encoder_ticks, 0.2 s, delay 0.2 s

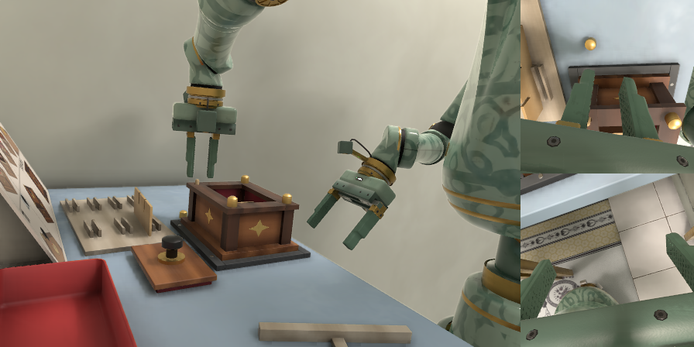R joints 29 19 -80 108 26 -67 51, 315 76 10, 37 52 -77, 81 -59 -1, 110. L joints 81 28 -95 73 106 -88 27, 546 181 95, 2 -1 -100, -71 -70 -1, 26. Torso joints 376. Base. Camera 100 756 231, 48 -86 -18, -86 -50 9
2377,2264,1138,3272,2340,1281,2625,110,2965,2371,967,2883,3256,1048,2358,26,376,0,0,2048

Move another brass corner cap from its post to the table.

2377,2264,1138,3272,2341,1281,2625,110,3004,2427,933,3127,3254,1013,2560,26,376,0,0,2048
